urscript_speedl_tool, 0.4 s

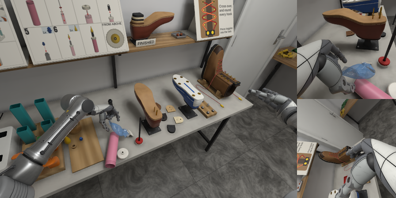R 479 360 483, -48 12 87, 83 37 41, 104, tips 9 -10 133, 25 112 135, 7 113 135, -11 113 131. L -137 633 495, 36 91 -20, -49 0 -87, 40, tips 12 -12 134, 16 -89 135, 7 -47 80, -11 -43 71. Base. Camera 713, 5 67 74, 100 -7 0

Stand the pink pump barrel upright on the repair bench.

speedl(in_tool([0.000, 0.000, 0.000, 0.00, 0.00, 0.00]), a=5) # right
rq_move(0) # right
set_thumb([0.000, 0.000, 0.000]) # right
set_index([0.000, 0.000, 0.000]) # right
set_middle([0.000, 0.000, 0.000]) # right
set_ring([0.000, 0.000, 0.000]) # right
speedl(in_tool([-0.002, -0.001, 0.006, 0.00, 0.00, 0.00]), a=5) # left
rq_move(168) # left
set_thumb([0.002, -0.009, 0.000]) # left
set_index([0.000, 0.010, 0.000]) # left
set_middle([0.000, 0.000, 0.000]) # left
set_ring([0.000, 0.000, 0.000]) # left
set_base([0.000, 0.000, 0.000])
